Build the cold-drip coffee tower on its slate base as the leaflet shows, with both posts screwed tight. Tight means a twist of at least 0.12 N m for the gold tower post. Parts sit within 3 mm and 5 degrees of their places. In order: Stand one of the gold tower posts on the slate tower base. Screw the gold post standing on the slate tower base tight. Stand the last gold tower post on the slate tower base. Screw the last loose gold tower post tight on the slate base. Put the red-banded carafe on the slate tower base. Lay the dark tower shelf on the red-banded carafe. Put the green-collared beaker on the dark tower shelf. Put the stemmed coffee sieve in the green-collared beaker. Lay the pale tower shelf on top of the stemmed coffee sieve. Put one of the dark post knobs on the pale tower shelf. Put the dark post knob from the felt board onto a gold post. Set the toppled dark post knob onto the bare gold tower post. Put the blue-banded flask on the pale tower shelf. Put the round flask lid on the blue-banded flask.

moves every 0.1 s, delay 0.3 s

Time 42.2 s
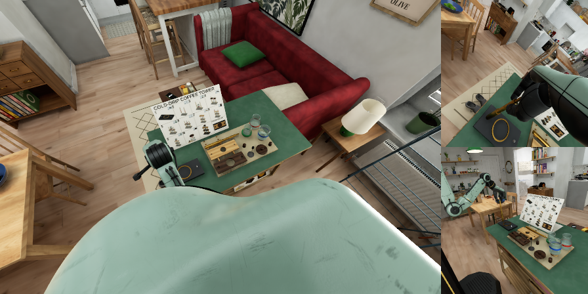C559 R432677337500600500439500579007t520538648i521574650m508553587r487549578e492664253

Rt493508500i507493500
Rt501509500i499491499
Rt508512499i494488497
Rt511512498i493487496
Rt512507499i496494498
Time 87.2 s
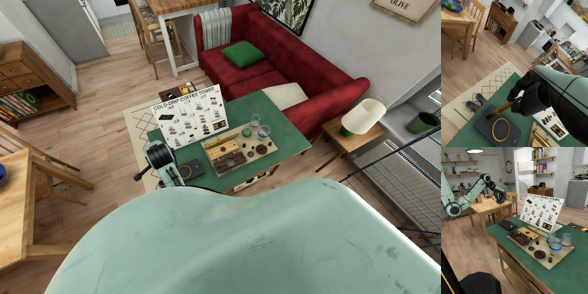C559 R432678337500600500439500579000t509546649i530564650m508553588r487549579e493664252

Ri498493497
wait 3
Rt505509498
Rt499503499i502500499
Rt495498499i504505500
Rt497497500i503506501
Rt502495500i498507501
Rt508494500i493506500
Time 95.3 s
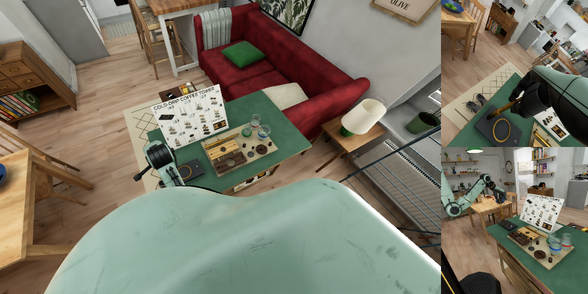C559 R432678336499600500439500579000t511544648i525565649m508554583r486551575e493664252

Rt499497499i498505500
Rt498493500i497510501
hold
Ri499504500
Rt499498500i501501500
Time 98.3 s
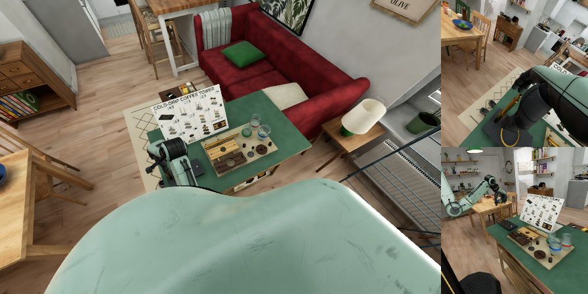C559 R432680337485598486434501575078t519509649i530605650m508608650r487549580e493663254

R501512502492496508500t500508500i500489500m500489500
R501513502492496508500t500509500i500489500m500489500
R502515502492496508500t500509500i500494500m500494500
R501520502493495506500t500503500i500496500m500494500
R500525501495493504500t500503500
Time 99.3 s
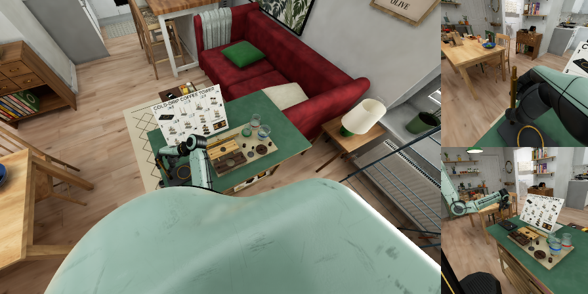C559 R433701337469584456418500557031t519531649i530580650m508582650r487548579e493662265

R500503499500499500500
R500500500
hold
Rt500502500i500498500m500498500
R500500501t500505500i500494500m500494500
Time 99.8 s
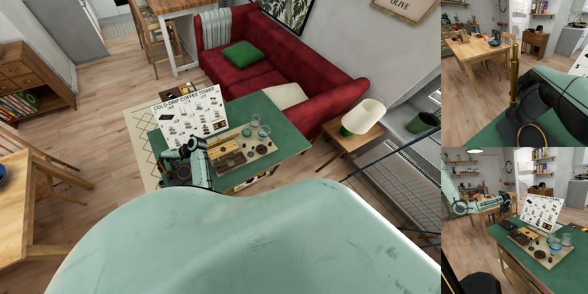C559 R432707338471584455416500554032t519530649i530581650m508582650r487548580e492662266

R500500501
Rt500504500i500494500m500494500
Rt500504500i500494500m500494500
Rt500504500i500494500m500494500
Rt500504500i500494500m500494500
Rt500499500i500494500m500494500
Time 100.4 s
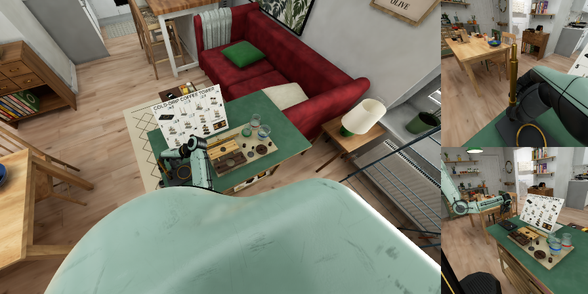C559 R432707338471584455416500554020t519536649i530574650m508575650r487548580e492662267

Rt500504499i500497499m500498499r500500499
R500500500t501513496i499495497m500495496r500500497
Rt502522493i498492496m500492495r500500496
Rt502523492i498490496m499490495r500500496
Rt502522493r500500496
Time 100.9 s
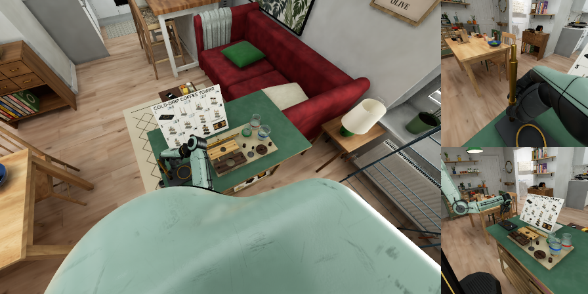C559 R432707338471584455416500554013t519537649i531569650m508570650r487548579e492662267

Rr500500497
Rr500500497
Rr500501497
hold
Rr500501497
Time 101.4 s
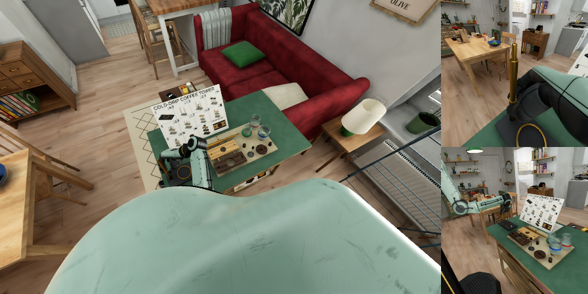C559 R432707338471584455416500554011t519539648i531569650m507569649r487549573e492662267

hold
R500499501500501500500r500501497
R501499500500507500500
R502499499500514500500
R502499499500518500500t503521493r499501499
R502500499500519500500
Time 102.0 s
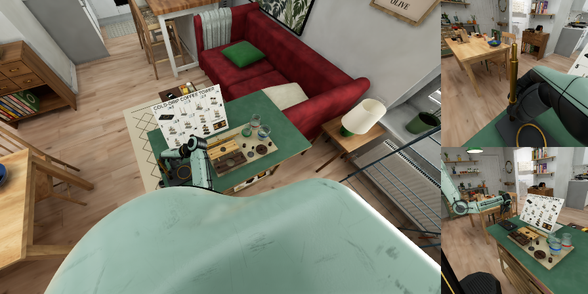C559 R432707338470584455417500556011t519539648i531569650m507570650r487550568e493662264

R502500499500518500500
R502500499500518500500
R502500499500518500500t507519494i498489496m500488495
R502500499500518500500
R502500498500519500500
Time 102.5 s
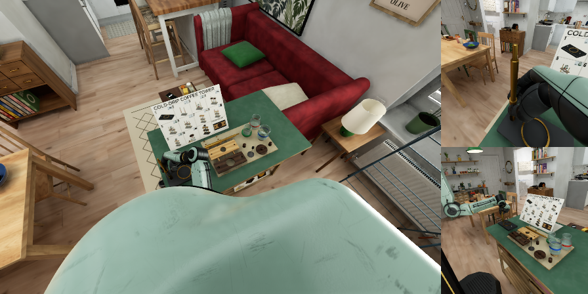C559 R433707338457584467440500580010t516540648i531568650m508571650r486551567e496664249

R502500498501518500500
R501500499501511500500t509518495m499486494
R501500500500504500500
hold
Rt510518494m498485493
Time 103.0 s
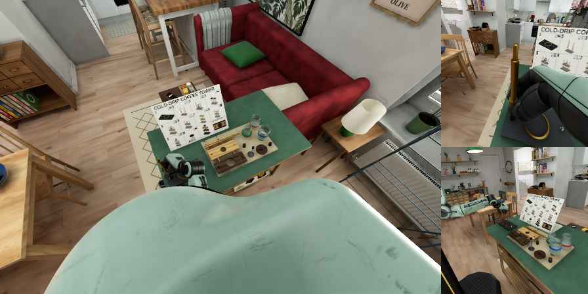C559 R433707337450585483467500594010t516541647i532568650m509572651r486551567e499663238

hold
Rt511518494
hold
Rt511518494i496489495
hold
hold
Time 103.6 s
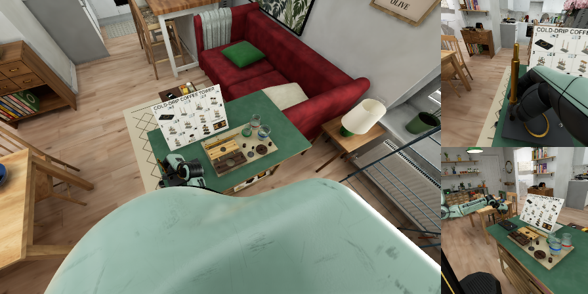C559 R433707337449585484470500595010t516541647i532568650m507572650r486551567e499663236

Rt507510498i499493498m500492497
Rt501501500i501499500m500499500
Rt500499500i501500500m500501500
Ri500501500
Rm500501500
Rt500500499i499501500m500501500
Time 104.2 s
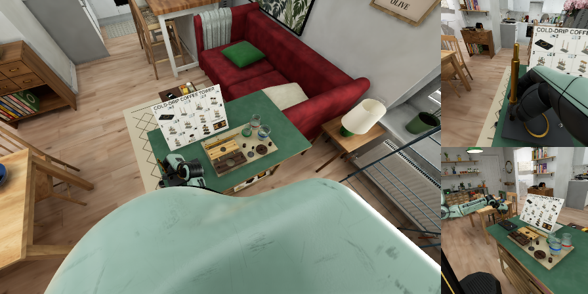C559 R433706337449585484470500595012t517539648i532569650m507572651r486551567e499663236

Rt500496499i499504499m500505499
Rt501491500i500512499m500508499r500498505
Rt502490501i499513499m501508500r500499506
Rt502495501i499507500r500500508
Rt501499501r501499507
Rt501502501
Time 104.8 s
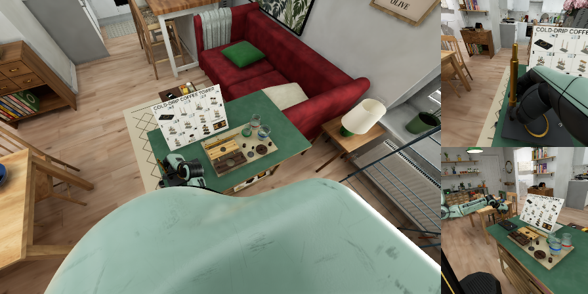C559 R433707337449585484470500595027t517533647i532578650m507579650r486550570e499663236

Ri500499500r500498504
hold
Rr500500501
hold
hold
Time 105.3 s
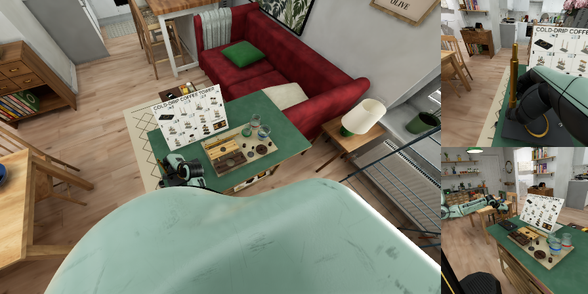C559 R433707337449585484470500595032t519531649i530582650m508582650r486548579e499663236

R500500501500493500500
R499500502500485500500
R499500503499482500500
R499500503499482500500
R499500502500482500500
R499499502500482500500
R499499502500482500500
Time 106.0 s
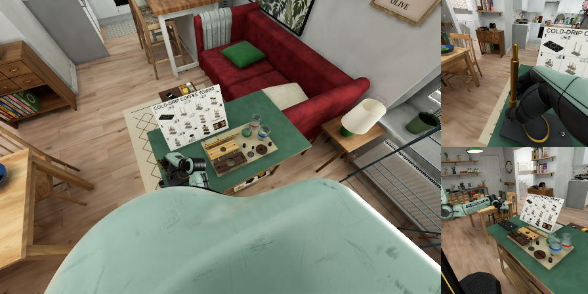C559 R433707338454585473450500587032t519531649i530582650m508582650r487548579e496664246

R499500502500482500500
R498500502499482500500
R498499502499483500500
R499499501500490500500
hold
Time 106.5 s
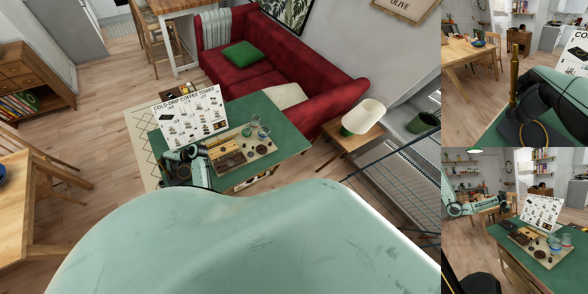C559 R433707338466585459423500564032t519531649i530582650m508582650r487548579e493663262

hold
R500500499500500500500
R500500500t500503500m500498500
Rt500506500i500496501m500494500
hold
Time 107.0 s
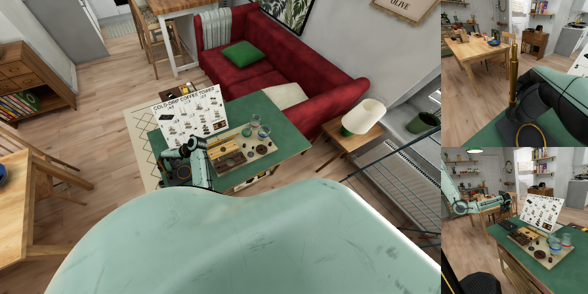C559 R432706338471585455416500554032t519531649i530582650m508582650r487548579e492662267

R500500500t500505500i500495500m500494500
Rt500505500i500493500m500494500
Rt500505500i500493500m500494500
Rt500500499i500493500m500494500
Rt500500499i500493499m500499499
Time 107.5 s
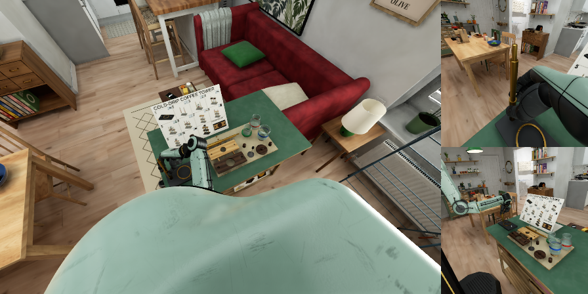C559 R432706338471584455416500554019t520538649i530577650m508575650r487548579e492662267

Rt500506499i500497499m500497499
Rt501516496i499495498m500494497r500500498
Rt502520494i499493497m499492496r500500496
hold
Rt501517495m499491496r500500496
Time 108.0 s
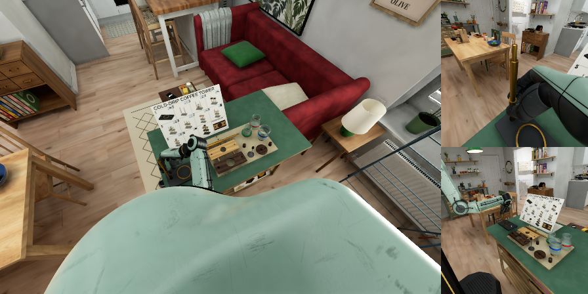C559 R432706338471584455416500554013t519538649i531570650m508571650r487549579e492662266

Rr500500497
Rr500500497
Ri498493498r500501497
hold
R500500500500501500500m500492497r500501497
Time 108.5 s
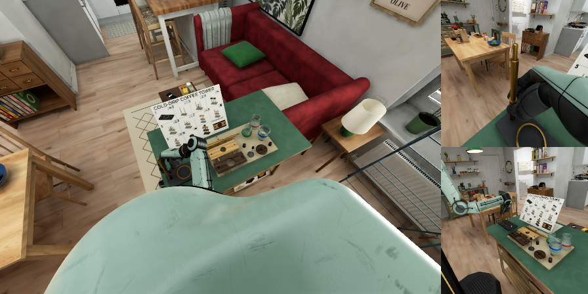C559 R432707338471584455416500554011t519540649i531569650m508571650r487549573e492662266

R501500500500507500500
R501500500500513500500t502517495r500501497
R501500499500516500500i498492497m500491496
R502500499500517500500t504520494i498491497m499489496r500502499
R501500499500516500500t505521493i498490496m499488495
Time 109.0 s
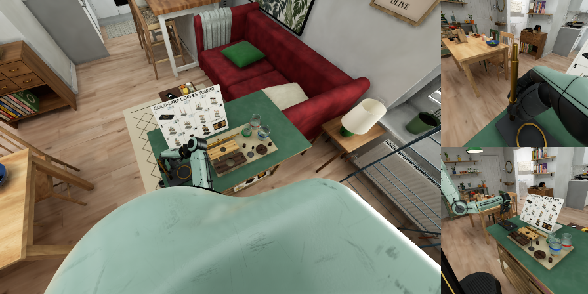C559 R433707338468584457420500560011t519540649i531570650m508572650r487550569e493663262

R501501499500516500500t506522493i498489496m499486494
R501501499500517500500t507522493
R501501499500515500500t508521493
R500501500500509500500
hold
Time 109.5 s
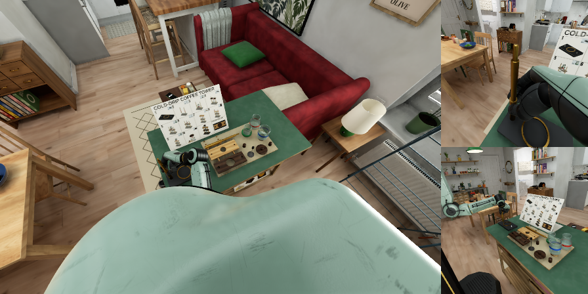C559 R433706338456584469442500582010t516542648i532569650m508572651r487552568e496664248

Rt510521493
hold
hold
hold
Rt511521493i497489495m499486493
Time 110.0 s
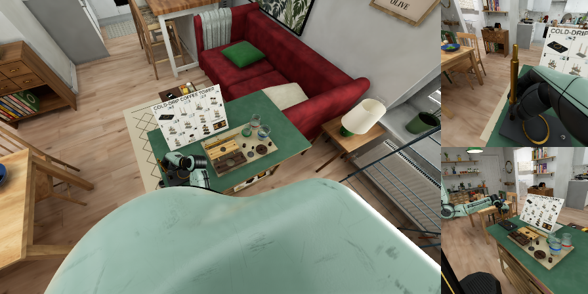C559 R433706338454585474451500587010t516542648i532569650m508572651r487552568e496664244

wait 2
Rt506511497i498494498m499493497
Rt499500500i500499500m500500501
Rt500499500i500501500m500501500
R500501500
Rt501500500i500501500m500501500
Ri500501500m500502500
Rt501496500i500505500m500506500r500500501
Rt503492499i500510499m500507499r500498505
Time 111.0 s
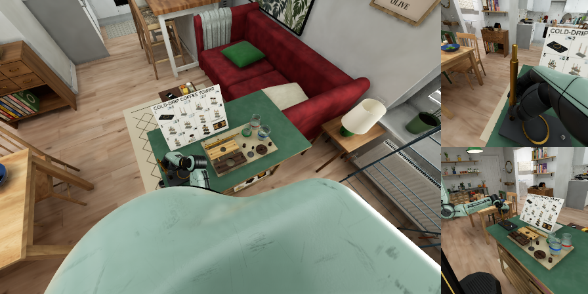C559 R433706338453585474452500588014t515539648i532571650m508573651r487552568e497664244

Rt504489499i499510499m500507499r500497508
Rt503494500i499506500r500497508
Rt501498501m500501500r500499506
Rt500501501r500500504
Rr500500502
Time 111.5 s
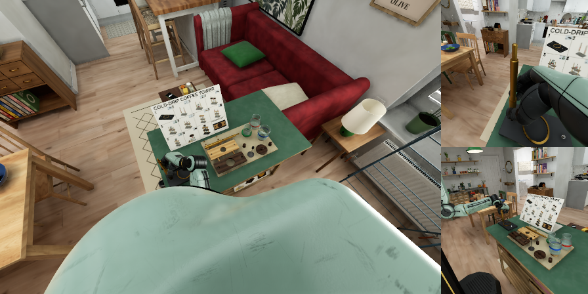C559 R433707338453585474452500588032t519530648i532581649m508581650r487549574e497664244

Ri500499500
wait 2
R505493503
R510487505r500500501
R513483507
R514482508
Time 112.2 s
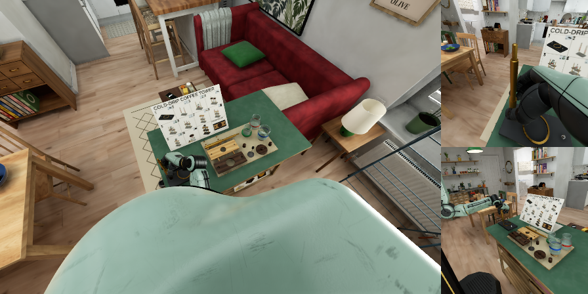C559 R434705338453584474452500588032t519530649i531581650m508582650r487549579e496664244

R513483508500500500500
R511486506
R506492503
hold
hold
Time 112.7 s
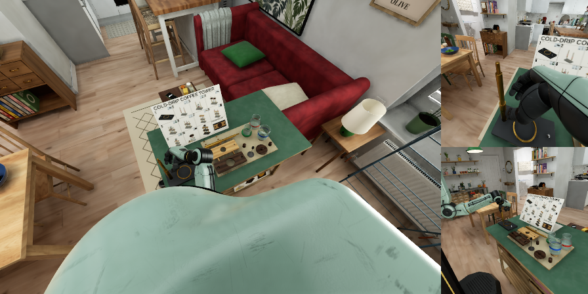C559 R441696342453584474452500588032t519530649i531581650m508582650r487549580e496664247

hold
R508502507501500498500t500504500i500496500m500496500
R516505515502500497500t500506500i500495500m500495500
R524508522503501495500i500495500m500495500
R529510527503501493500t500503499i499498499m500498499r500500499
R533510530504500493500t501509498i499495499m500495499r500500497
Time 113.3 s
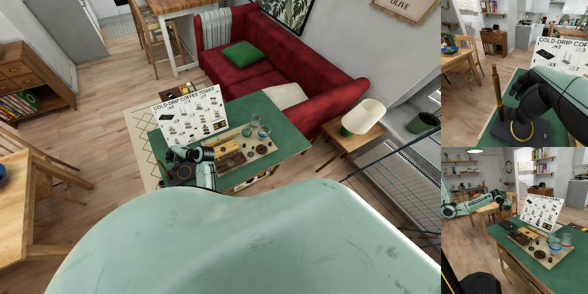C559 R444696344455586475452500588028t519532649i531579650m508580650r487549580e496664251

R535511531504500492500t500501500i499500500m500499500r500499500
R535511531504501492500t501506499i500497500m500497499r500500499
R535511532504501492500t499497501i501501501m500501501r500500502
R535511532504501492500
R535511532505501491500r500500501
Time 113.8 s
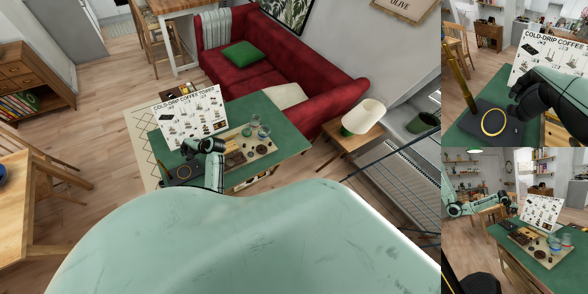C559 R461702360465592481453500588015t520540648i530574649m508574649r487548579e497662263

R536511532505501491500
R535511532504501492500t500499500
R535511532504501492500
R535511532505501491500
R535511532505501491500
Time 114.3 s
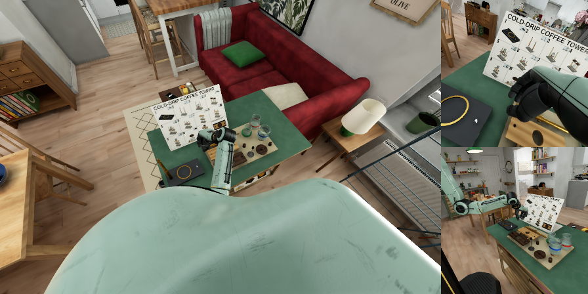C559 R482709379479597489454500589018t519538649i531575650m508575650r487548580e501659277

R534511531505501492500
R531510528504500493500
R526508524504500493500
R520506518503501495500
R513504512502501496500
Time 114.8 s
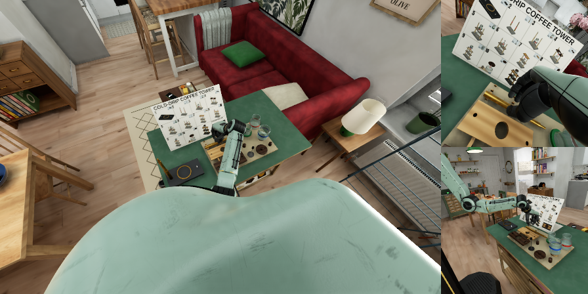C559 R500715395492600496455500589018t519537649i531575650m508575650r487548580e505654289

R506502506
R501500501501500499500
hold
hold
R499508501
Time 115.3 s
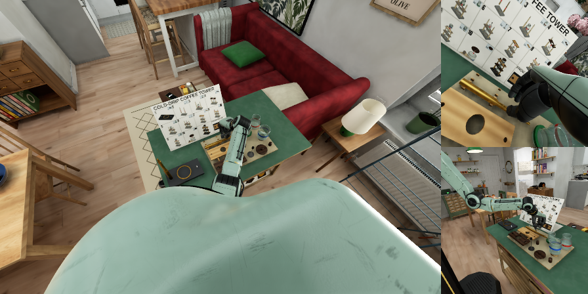C559 R510718405500600499455501590018t519537649i531575650m508575650r487548580e508649297

R499516502
R499518502501500500500
R499517501
R499515500
R500512500
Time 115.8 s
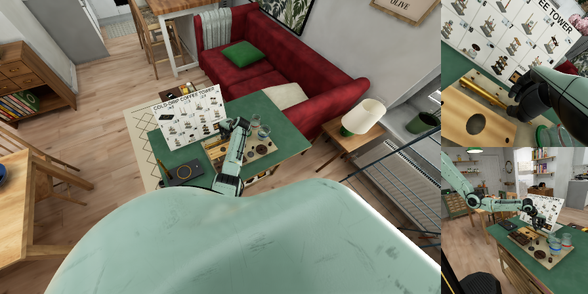C559 R510722405500600499455501590018t519537649i531575650m508575650r487548580e508649298

R500510500
R500509500
hold
R500502500
hold
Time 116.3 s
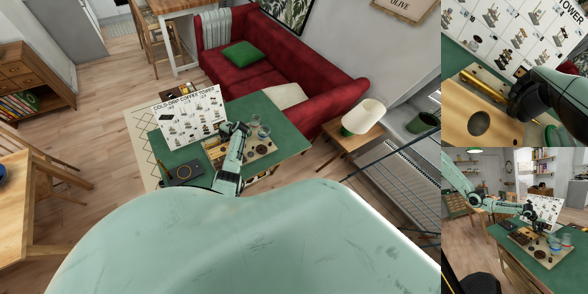C559 R510731405500600500455500589018t519537649i531575650m508575650r487548580e509647301

R500501499
hold
Ri499500499
Rt500501501i499497500m500497500
R501501499t500504500i500495500m500494500
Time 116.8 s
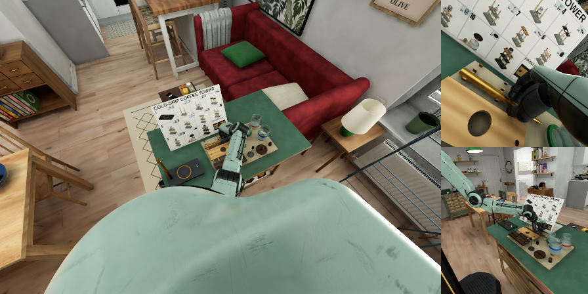C559 R510731405500600500455500589018t519537648i531575650m508575650r487548580e509647301

R501501498t500505500
R501502498t500506500i500494500m500494500
Rt500501500i500499500m500498499
Rt501513495i499494497m499493496r500500498
Rt503526490i498488495m499487493r500500496
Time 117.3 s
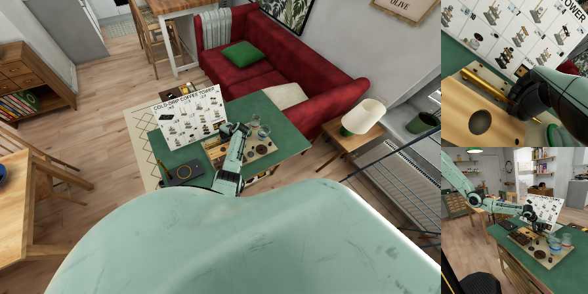C559 R510731405500600500455500589011t520540649i531571650m508570651r487548580e509648300

Rt504535485i497483493m499483491
Rt504533485r500500496
Ri496483493m498483491r500500497
Rt504532486r500500497
Rm498482491r500501497
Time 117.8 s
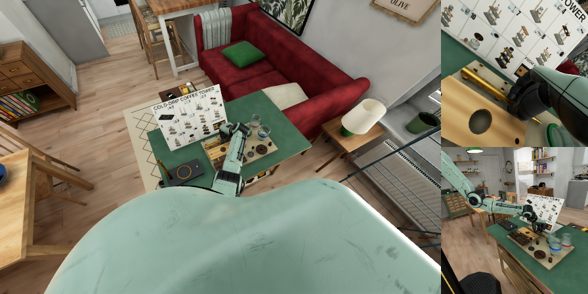C559 R510731405500600500455500589007t520543648i531569650m509569650r487548576e509648300

hold
Rr500501497
hold
R500500500r500501497
R499497500501500497500
